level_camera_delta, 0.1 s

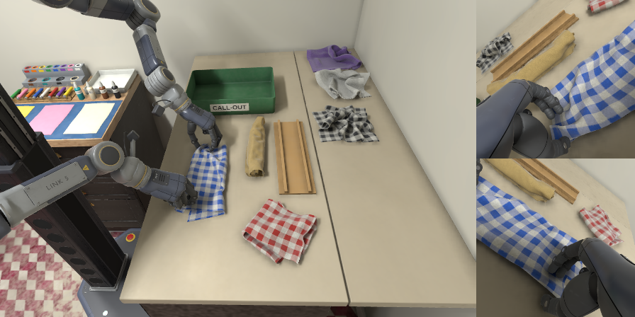R -201 625 495, 3 99 11, 100 -3 0, 32, tips 15 23 124, 23 70 125, 6 71 125, -10 40 66, -22 39 59. L -150 622 710, -2 99 -10, -98 0 18, 34, tips 15 -23 124, 24 -71 125, 6 -71 125, -10 -40 66, -21 -39 60. Base. Camera 641, -5 70 72, 100 7 0

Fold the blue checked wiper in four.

R500502500500500500501t500500500i500500500m500499500r500500500l500499500 L500500500t500500500i499500500m500500500l500500500 B500500500
